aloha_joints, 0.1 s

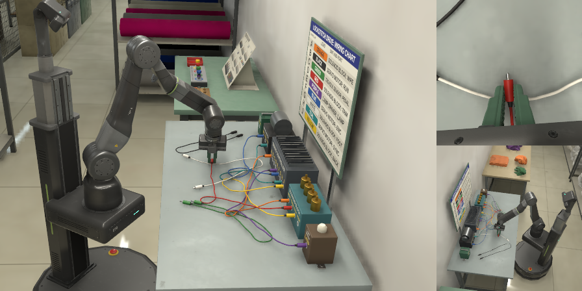R joints -53 30 94 20 50 -75, 336 367 18, -13 26 -96, 89 45 0, 11. Torso joints 296. Base. Camera 1137 -1179 921, -40 81 -43, 88 47 5
[-0.933, 0.524, 1.643, 0.345, 0.868, -1.312, 0.10, 0.296, 0.000, 0.000, 0.000]

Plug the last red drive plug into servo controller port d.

[-0.931, 0.508, 1.630, 0.337, 0.895, -1.297, 0.00, 0.296, 0.000, 0.000, 0.000]
